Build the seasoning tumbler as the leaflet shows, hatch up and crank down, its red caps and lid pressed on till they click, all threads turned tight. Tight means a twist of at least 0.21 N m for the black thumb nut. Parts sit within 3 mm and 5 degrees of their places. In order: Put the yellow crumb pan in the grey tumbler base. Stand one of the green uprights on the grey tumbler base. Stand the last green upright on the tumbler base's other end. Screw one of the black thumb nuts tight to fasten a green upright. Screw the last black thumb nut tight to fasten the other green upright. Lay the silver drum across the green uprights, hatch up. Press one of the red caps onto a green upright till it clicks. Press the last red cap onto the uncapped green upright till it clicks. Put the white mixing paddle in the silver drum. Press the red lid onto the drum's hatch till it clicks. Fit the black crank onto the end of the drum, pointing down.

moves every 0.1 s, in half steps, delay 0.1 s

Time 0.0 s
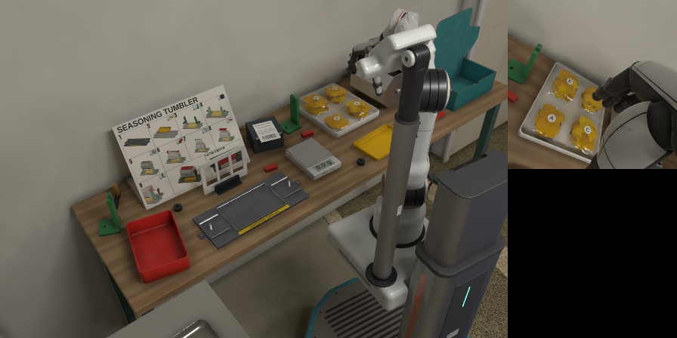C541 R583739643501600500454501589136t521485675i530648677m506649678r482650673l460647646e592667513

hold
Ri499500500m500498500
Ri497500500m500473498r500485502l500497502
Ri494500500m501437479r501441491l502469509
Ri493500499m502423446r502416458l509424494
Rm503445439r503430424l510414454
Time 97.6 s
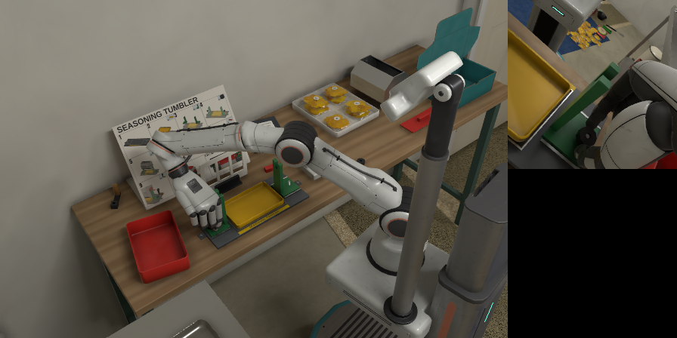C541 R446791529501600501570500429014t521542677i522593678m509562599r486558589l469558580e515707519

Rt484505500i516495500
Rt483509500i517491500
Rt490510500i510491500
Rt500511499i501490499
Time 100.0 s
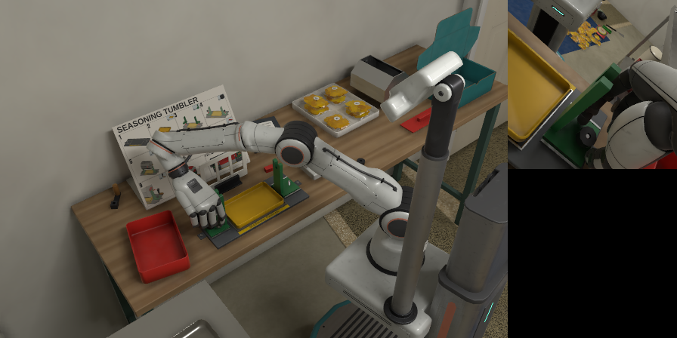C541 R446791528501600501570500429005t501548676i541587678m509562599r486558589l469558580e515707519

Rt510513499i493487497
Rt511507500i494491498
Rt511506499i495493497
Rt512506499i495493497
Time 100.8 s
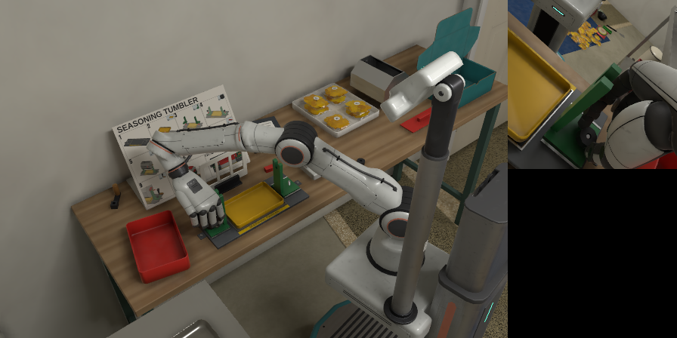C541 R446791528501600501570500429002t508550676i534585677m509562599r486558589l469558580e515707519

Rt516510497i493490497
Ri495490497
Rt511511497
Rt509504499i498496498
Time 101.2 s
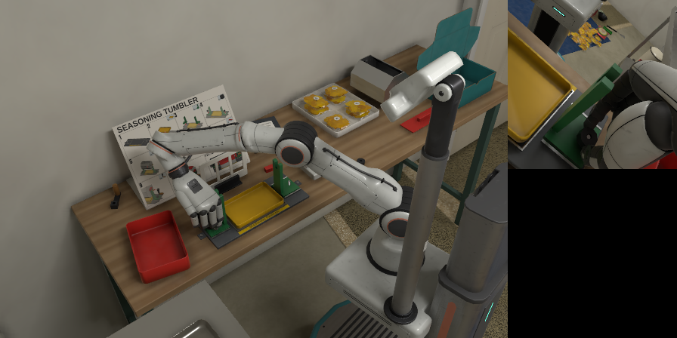C541 R446791529501600501571499429008t513546676i524588678m509562599r486558589l469558580e515707519

Rt508496500i498504500
R500496500t508494501i498507500
Ri499505500
hold
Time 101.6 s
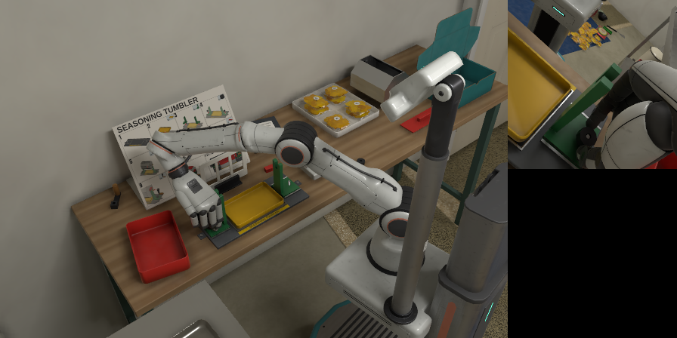C541 R446791528501600501571500429014t520542676i522592678m509562599r486558589l469558580e515707518

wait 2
Rm500500501
Rt500499500i500499500m499499505r500500503l500498503
Rm499498505r500499504l501498504
Rt500496500i500502500m499499505r499500503l500498504
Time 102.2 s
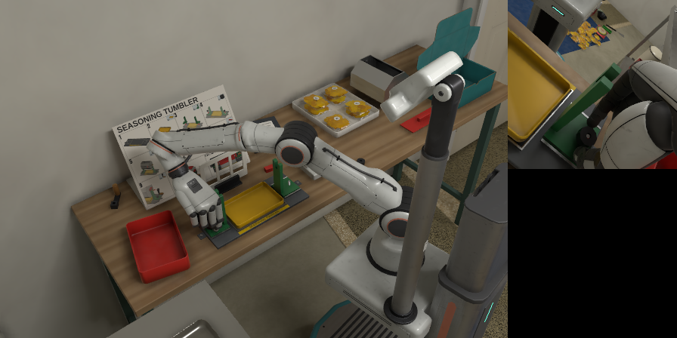C541 R446791529501600501570500429017t521539677i522595678m509561602r486558591l469557581e515707519

Rt500495500i500504500m500501503r500500502
Rr500500501l500499501
hold
R502496500t500497500i499502500
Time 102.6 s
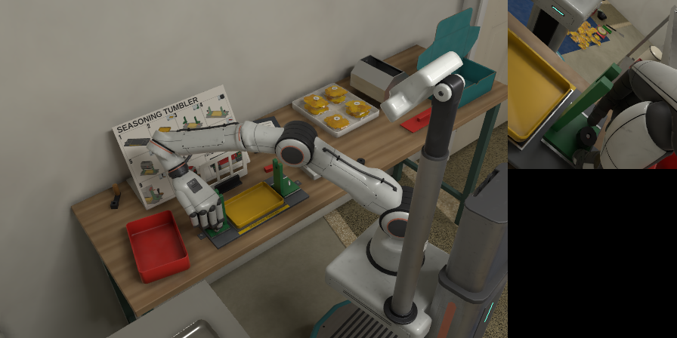C541 R446791529501600501570500429024t521535677i522599678m509562605r486557593l469556584e515707519

R502482500
R504466499t501500500i499499500
R504448499500500502500t500501500
R504438499500500502500i500499500
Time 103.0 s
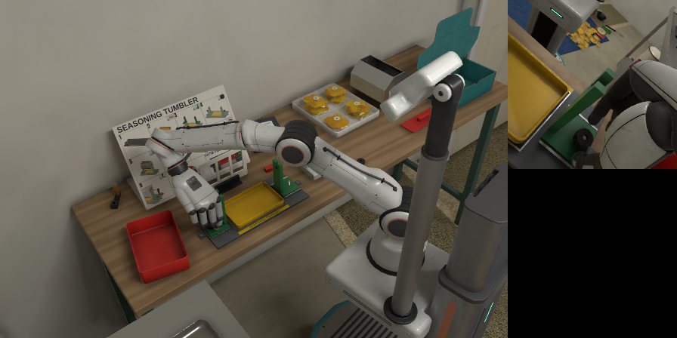C541 R446786528501600501570500429026t521533676i521600678m509562606r486557593l469555584e517705518

R506426499501500508500i500499500
R508414501504500514500
R512398502506494519500
R516390502509484525500
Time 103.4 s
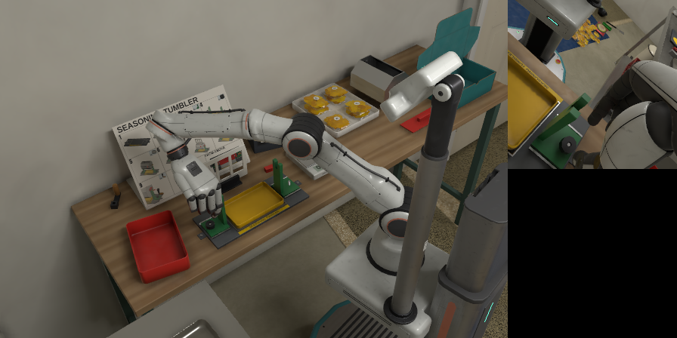C541 R446772529494600502570505429025t521534676i521599678m509562605r486557593l469555584e521699517

R516402500513466523500
R514426500518446516500
R510442503521436509500
R512448502523436505500
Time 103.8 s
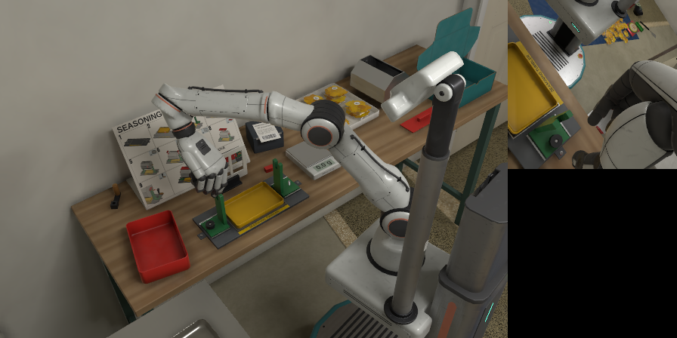C541 R447751529476597507583524450025t521534676i521599678m509562605r486557593l469555584e533687511

R512454502524436501500
R512456502524436499500
R511458505526436497500
R513460506526436495500
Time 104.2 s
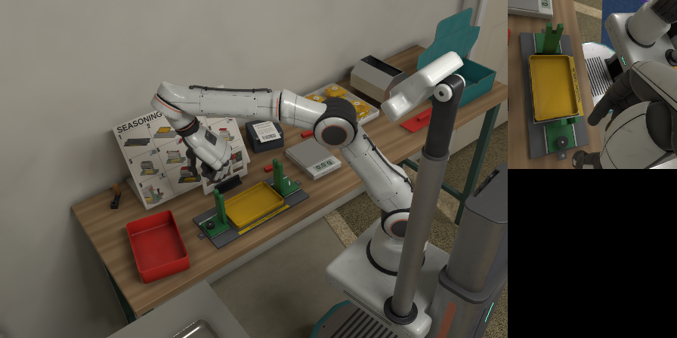C541 R449740530469595509595531500025t521534676i521599678m509562605r486557593l469555584e539681504

R513462506525434493500
R513464506525436491500
R515464506523436491500
R515466508523436489500
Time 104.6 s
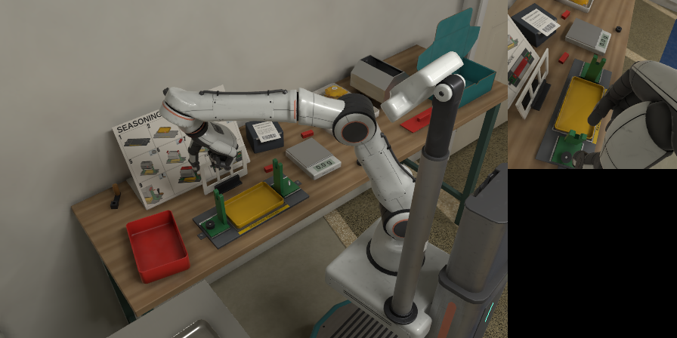C541 R451731532468594510583523551025t521534676i521599678m509562605r486557593l469555584e549675499

R517468510523436489500
R520472512521436489500
R524476513519436488500
R526480515519436488500
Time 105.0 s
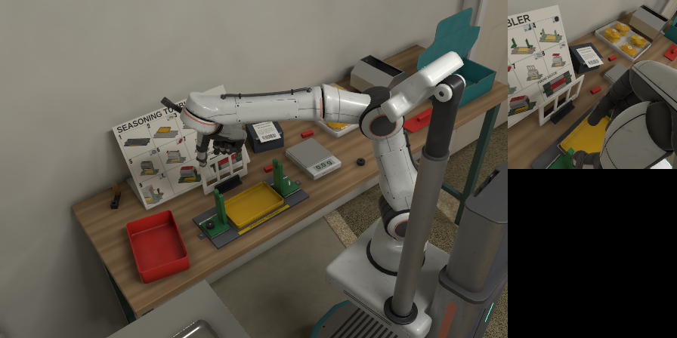C541 R454724534471595509550506587025t521534676i521599678m509562605r486557593l469555584e564669497

R528488517519434488500
R531498518516434486500
R528508517514436486500
R526516517512434486500
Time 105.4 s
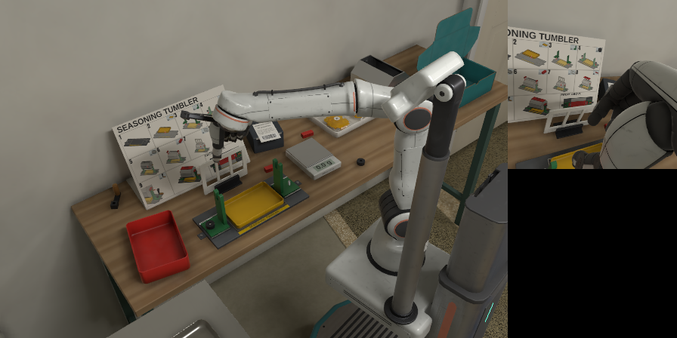C541 R460722537477597509502492600025t521534676i521599678m509562605r486557593l469555584e583667497

R524522515510434487500
R522526515508434487500
R520526514507438489500
R518526512505444491500
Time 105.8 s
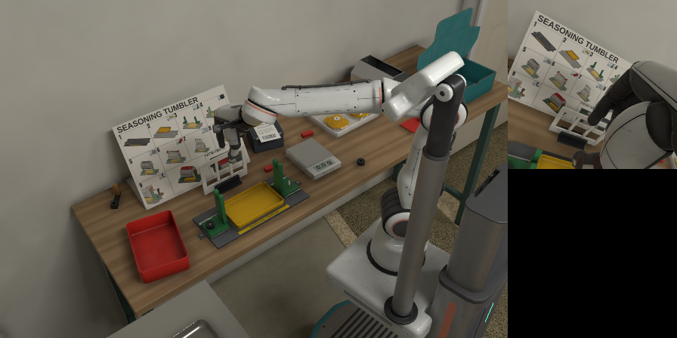C541 R466728540486599507447487584025t521534676i521599678m509562605r486557593l469555584e601668494

R513526510503450492500
R511524509501454492500
R511522509501458494500
R509522509501460494500
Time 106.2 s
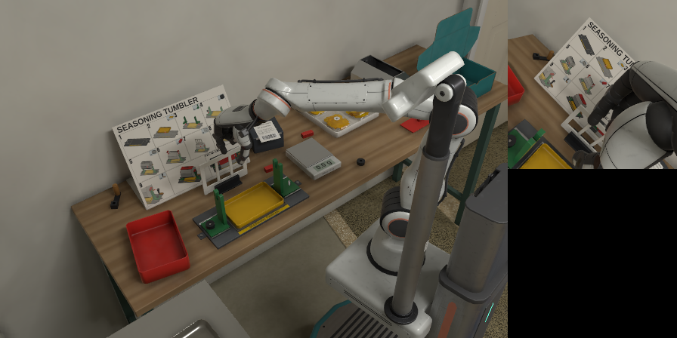C541 R469733542492600505421490561025t521534676i521599678m509562605r486557593l469555584e603668492

R509522509499462494500
R509524509497464494500
R509524507498464496500
R509526507499462496500
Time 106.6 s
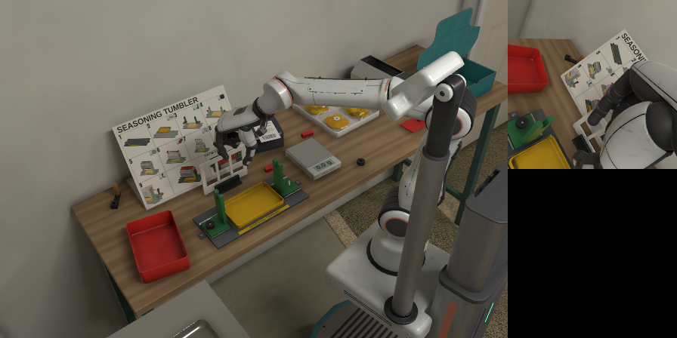C541 R471738543496600503406495535025t521534676i521599678m509562605r486557593l469555584e600668490

R509528507499462494500
R509530507497460494500
R509532507498460496500
R511534509498462498500
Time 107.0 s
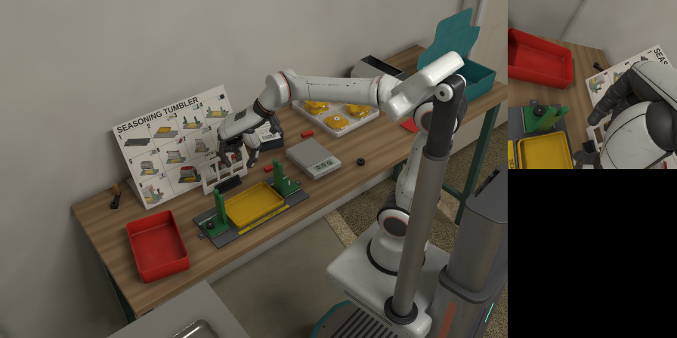C541 R473745544499600502400499501025t521534676i521599678m509562605r486557593l469555584e593667493

R511532507498468498500
R509526505498476498500
R506514503500486498500
hold
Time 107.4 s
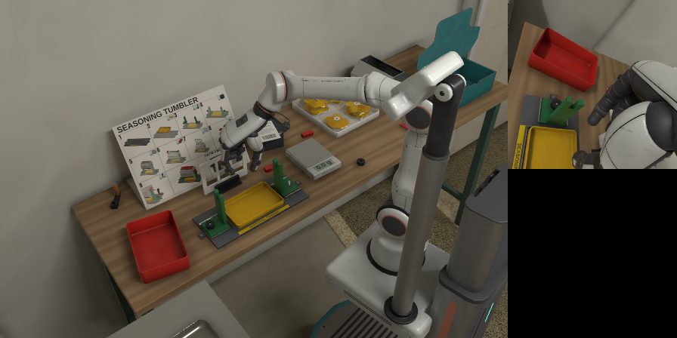C541 R475751545500600501402500480025t521534676i521599678m509562605r486557594l469555584e588667496

R502500500
hold
hold
hold
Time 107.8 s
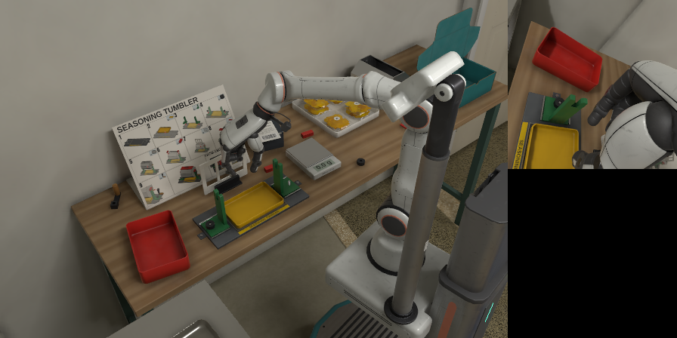C541 R475752546501600501402501479025t521534676i521599678m509562605r486557593l469555584e587667496

hold
R502500500
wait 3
B500498500
B498493502
B496484504
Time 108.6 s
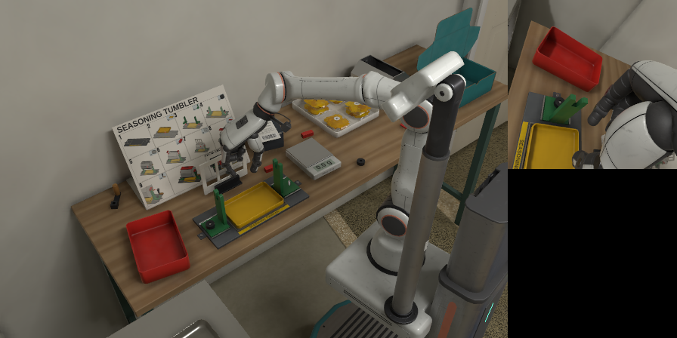C541 R475752546501600501402501479025t521534676i521599678m509562605r486557593l469555584e588667497

B494474507
B492465509
B490458511
B488451512
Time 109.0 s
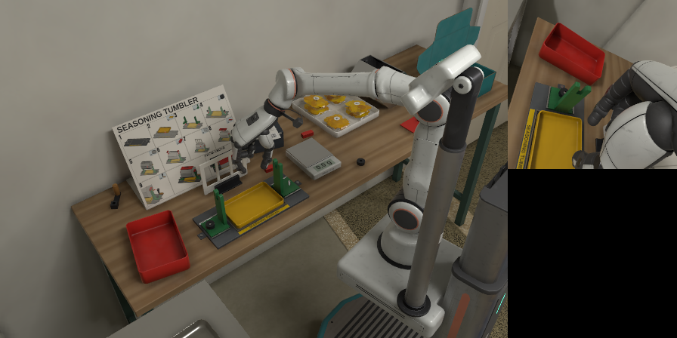C541 R487752550501600501403501476025t521534676i521599678m509562605r486557593l469555584e601667504

B487445514
B487440515
B486438516
B485435517
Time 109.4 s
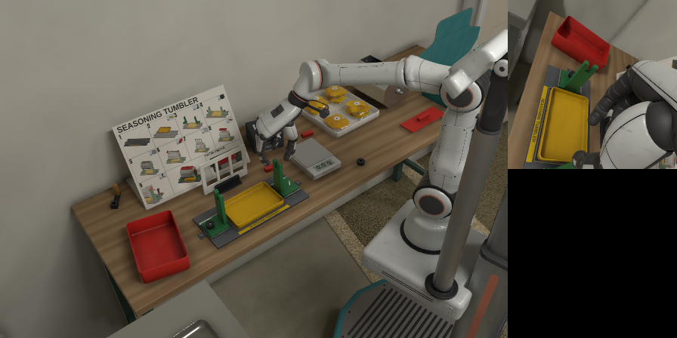C541 R507752559501600501404501472025t521534676i521599678m509562605r486557593l469555584e622667519

B485434517
B485433518
B485435517
B486438515
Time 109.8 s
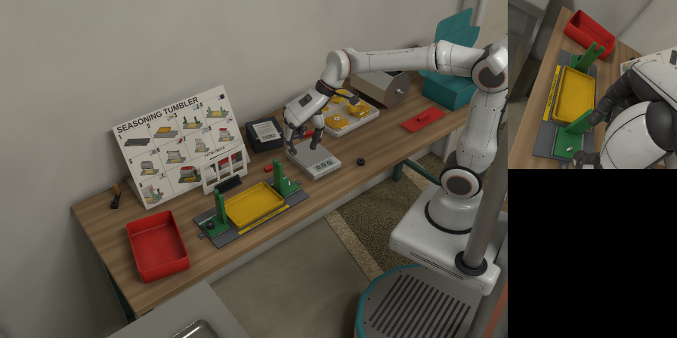C541 R529751571500600501406501467025t521534676i521599678m509562605r486557593l469555584e647667535

B487443514
B488449513
B489456512
B491462510
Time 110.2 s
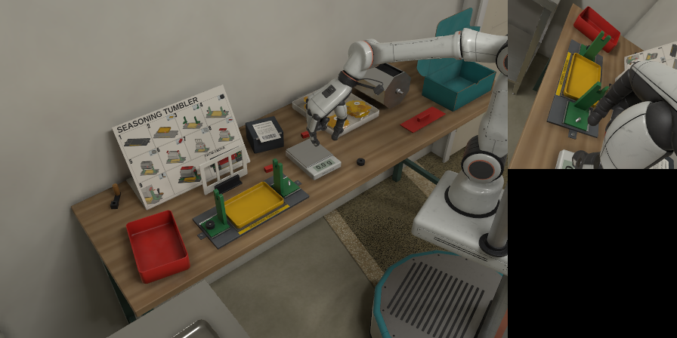C541 R544752580500600501407501463025t521534676i521599678m509562605r486557593l469555584e661667547

B493469508
B495478505
B497487503
hold
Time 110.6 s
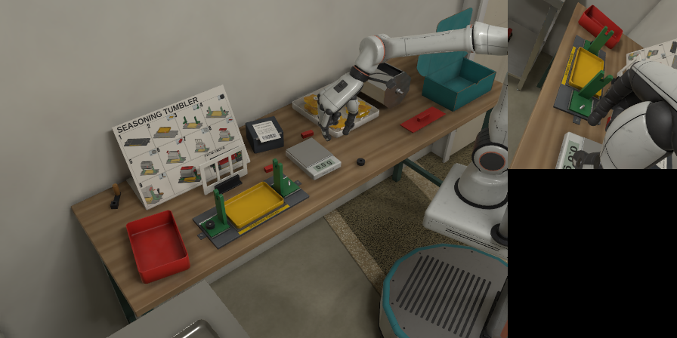C541 R553751585500600501408500461025t521534676i521599678m509562605r486557593l469555584e673667557

hold
R522524515 B500500500
R549550536
R567568552
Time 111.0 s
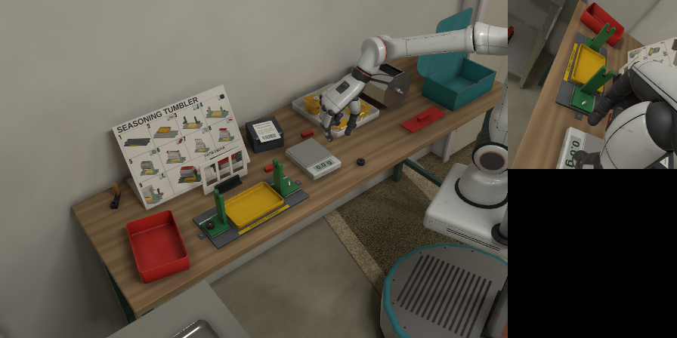C541 R556755588501600501408501461025t521534676i521599678m509562605r486557593l469555584e673667557

R572574557500502500500
R570574556
R565570550
R556560543
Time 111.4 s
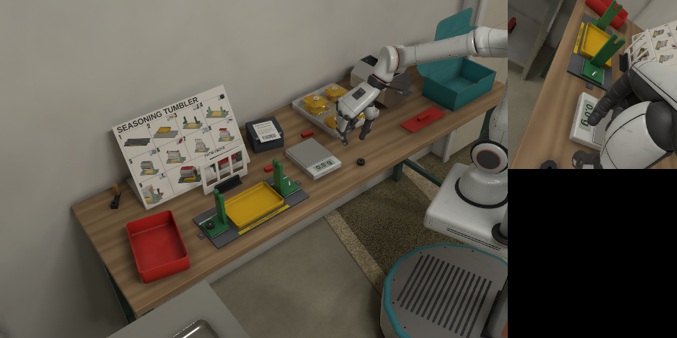C541 R571771600499600500408499462025t521534676i521599678m509562605r486557593l469555584e674667555

R542544531
R524524515
R506508503
hold
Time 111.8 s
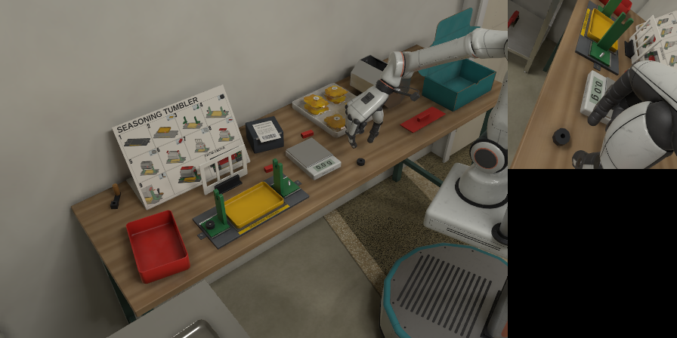C541 R578779606500600500408500462025t521534676i521599678m509562605r486557593l469555584e672667557

hold
hold
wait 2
R499500496
hold
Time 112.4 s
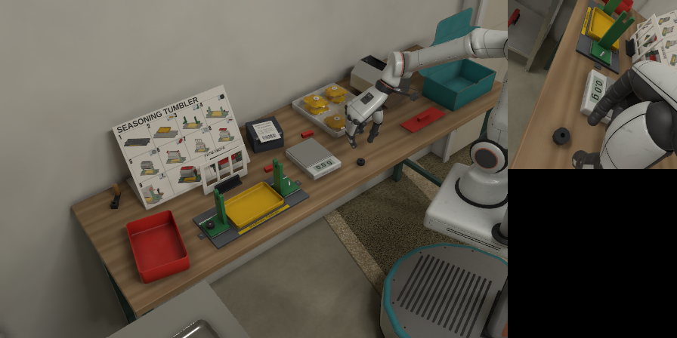C541 R578779606500600500408501462025t521534676i521599678m509562605r486557593l469555584e672667557

hold
hold
R498516482500502500500
R496534468
R498546470
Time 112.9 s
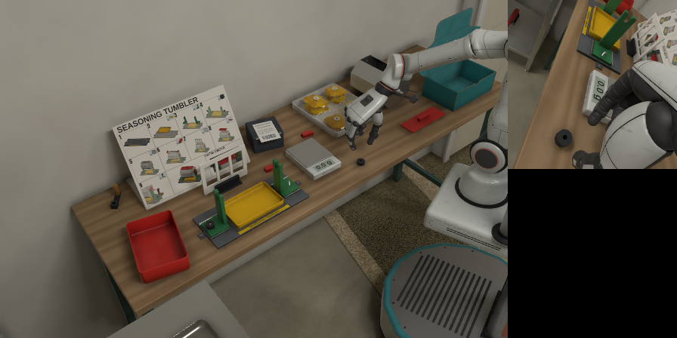C541 R578782603501600500407501463025t521534676i521599678m509562605r486557593l469555584e672667557

R499550480
R500546488
R501538492
R499528496
